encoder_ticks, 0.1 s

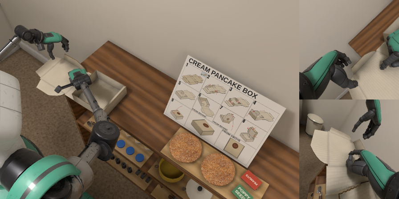R joints 70 -8 -87 56 59 -33 5, 513 254 759, 7 15 -99, 46 87 17, 0, tips 33 78 95, 28 110 122, 5 40 64, -10 37 58, -22 38 55. L joints 26 50 -4 90 59 -63 -9, 573 403 841, 8 -5 -100, -97 21 -9, 59, tips 15 -1 124, 21 -75 125, 4 -75 125, -13 -76 122, -27 -85 110. Torso joints 221. Base. Camera 13 -578 1948, 45 35 -82, 61 -79 0
2847,1962,1060,2682,2725,1671,2103,0,33,78,95,28,110,122,5,40,64,-10,37,58,-22,38,55,2340,2615,2000,3075,2718,1334,1940,59,15,-1,124,21,-75,125,4,-75,125,-13,-76,122,-27,-85,110,221,0,0,2048

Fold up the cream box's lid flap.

2848,1948,1055,2655,2730,1655,2097,0,33,78,95,25,99,125,6,40,65,-10,37,58,-22,38,55,2247,2640,2087,3076,2866,1373,1766,48,15,-14,124,21,-75,125,4,-75,125,-13,-76,121,-28,-78,110,221,0,0,2048
